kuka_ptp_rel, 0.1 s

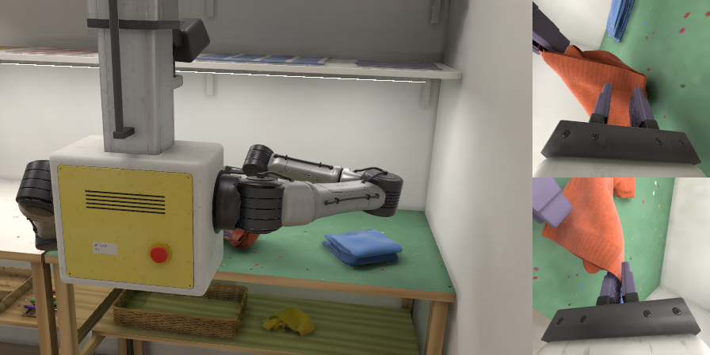R joints 80 49 -78 134 48 -90 -11, 482 -176 951, 64 2 -77, 77 2 64, 6. L joints 49 28 -74 117 27 -30 -49, 451 -83 858, 39 -88 -27, -30 16 -94, 29. Torso joints 307. Base. Camera -984 -388 1456, 95 13 -29, 14 -99 3

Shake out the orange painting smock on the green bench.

R: PTP_REL {A1 -0.82, A2 1.08, A3 -0.28, A4 0.31, A5 -0.85, A6 0.91, A7 -0.31}
R: GRIP(7.1)
L: PTP_REL {A1 0.09, A2 -0.29, A3 0.01, A4 -0.18, A5 -0.01, A6 -0.12, A7 0.03}
